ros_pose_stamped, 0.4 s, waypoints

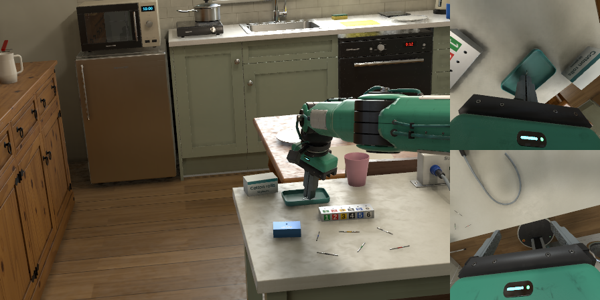R 574 71 265, 0 0 -100, 0 -100 0, 110. L 796 574 19, 22 10 -97, 74 63 23, 1. Camera -687 732 619, 95 3 -31, 1 -100 -6
right_pose: {position: {x: 0.5739, y: 0.0709, z: 0.2655}, orientation: {x: 1.000, y: 0.000, z: -0.001, w: 0.001}}
right_gripper: {position: 0.1100}
left_pose: {position: {x: 0.7958, y: 0.5736, z: 0.0194}, orientation: {x: 0.421, y: 0.899, z: 0.091, w: 0.079}}
left_gripper: {position: 0.0009}

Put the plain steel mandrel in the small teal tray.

right_pose: {position: {x: 0.5738, y: 0.0710, z: 0.2655}, orientation: {x: 1.000, y: 0.000, z: 0.000, w: 0.000}}
left_pose: {position: {x: 0.7956, y: 0.5737, z: 0.0198}, orientation: {x: 0.421, y: 0.899, z: 0.091, w: 0.080}}
left_gripper: {position: 0.0129}
